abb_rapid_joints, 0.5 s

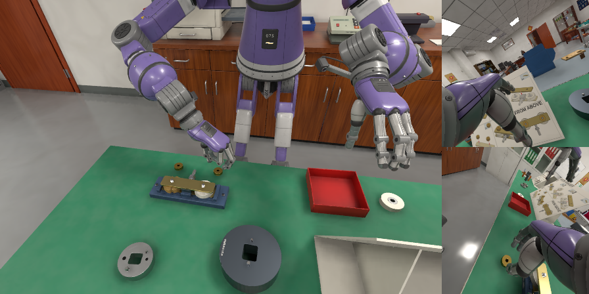R joints 70 49 -75 100 82 -46 -37, 431 -103 54, 0 0 -100, 22 98 0, 36, tips 15 21 124, 24 72 125, 6 72 125, -10 40 66. L joints 42 42 -27 127 3 -78 57, 531 217 227, 43 2 -90, -88 -22 -42, 96, tips 15 12 123, 21 -106 124, 4 -106 125, -13 -107 122. Torso joints 468. Base. Camera 912 40 534, -74 -20 -65, -22 97 -5
T_ROB_R: MoveAbsJ [69.7,48.8,-74.6,100.4,81.8,-46.4,-36.7], vmax, fine, tool0;
T_ROB_R: g_MoveTo 36.2;
T_ROB_R: Set_thumb [14.8,21.2,124.0];
T_ROB_R: Set_index [23.8,72.5,125.4];
T_ROB_R: Set_middle [5.7,72.2,124.8];
T_ROB_R: Set_ring [-9.8,40.2,65.7];
T_ROB_L: MoveAbsJ [41.7,42.0,-27.5,127.3,2.6,-77.9,56.8], vmax, fine, tool0;
T_ROB_L: g_MoveTo 96.0;
T_ROB_L: Set_thumb [15.1,12.0,123.1];
T_ROB_L: Set_index [21.1,-105.7,124.2];
T_ROB_L: Set_middle [4.0,-106.2,125.3];
T_ROB_L: Set_ring [-12.5,-106.9,121.5];
Set_torso [468.2];
Set_base [0.0,0.0,0.0];

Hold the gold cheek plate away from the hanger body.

T_ROB_R: MoveAbsJ [75.9,50.0,-72.3,98.3,89.3,-52.5,-40.2], vmax, fine, tool0;
T_ROB_R: g_MoveTo 36.4;
T_ROB_R: Set_thumb [14.9,21.3,124.0];
T_ROB_R: Set_index [23.8,72.6,125.4];
T_ROB_R: Set_middle [5.7,72.2,124.7];
T_ROB_R: Set_ring [-9.8,40.2,65.8];
T_ROB_L: MoveAbsJ [41.9,42.1,-27.4,127.4,2.6,-78.1,56.7], vmax, fine, tool0;
T_ROB_L: Set_thumb [15.0,12.0,123.1];
T_ROB_L: Set_ring [-12.6,-106.9,121.5];
